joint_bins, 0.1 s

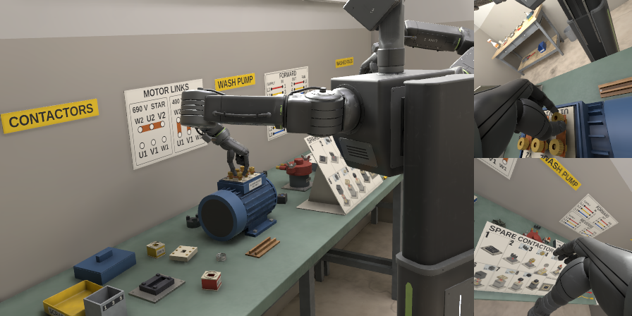R joints 170 73 -134 134 -83 81 -124, 383 -264 432, 0 0 -100, 100 0 0, 81, tips 13 -10 103, 18 89 104, 3 90 105, -11 90 102, -24 88 86. L joints 97 49 -110 86 134 -78 -98, 479 214 199, 1 0 -100, 55 83 1, 6, tips 14 -27 105, 14 -53 106, 5 -38 53, -8 -36 47, -18 -35 43. Torso joints 768. Base. Camera -792 933 599, 85 -48 -23, -50 -86 -7

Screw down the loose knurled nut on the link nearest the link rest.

129 127 129 127 130 129 127 255 128 128 128 128 128 128 128 128 128 128 128 128 128 128 128 138 140 118 145 123 157 167 24 128 129 128 128 127 128 128 128 128 128 128 128 128 128 128 125 128 128 128
